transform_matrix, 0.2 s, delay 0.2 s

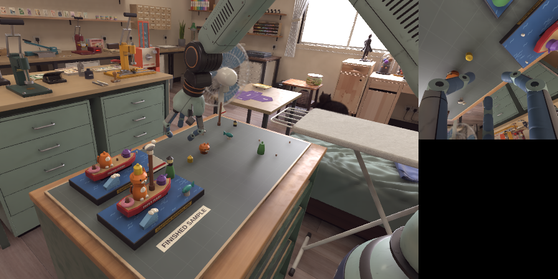R 611 -114 117, 35 -6 -94, 91 26 32, 55, tips 0 -36 146, 31 18 146, -31 18 146. Base. Camera 136 399 433, 52 -73 -44, -80 -60 6
matrix: -0.227 0.910 0.347 0.611 0.963 0.263 -0.060 -0.114 -0.145 0.320 -0.936 0.117; gripper: 0.055; thumb: 0.000 -0.036 0.146; index: 0.031 0.018 0.146; middle: -0.031 0.018 0.146
base: 0.000 0.000 0.000

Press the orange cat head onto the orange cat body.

matrix: -0.325 0.921 0.215 0.586 0.938 0.342 -0.049 -0.190 -0.119 0.186 -0.975 0.073; thumb: 0.000 -0.035 0.147; index: 0.031 0.018 0.147; middle: -0.031 0.017 0.146
